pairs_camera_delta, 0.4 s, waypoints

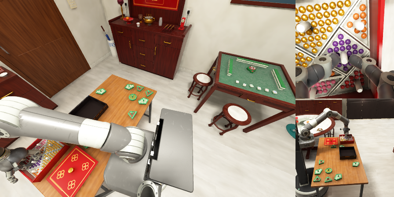R -754 411 640, -5 66 75, -58 60 -56, 15, tips 0 -21 175, 30 95 177, 0 17 178, -30 95 177. Base. Head -76 53. Camera 812, 0 -60 -80

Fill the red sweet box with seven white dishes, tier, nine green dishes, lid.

position x=+0 y=-11 z=-15 grip=+5 thumb thumb_x=+0 thumb_y=-1 thumb_z=+0 index index_x=+0 index_y=+23 index_z=-14 middle middle_x=+0 middle_y=+3 middle_z=+0 ring ring_x=+0 ring_y=+22 ring_z=-13 | base forward=+0 left=+0 turn_left=+0.0
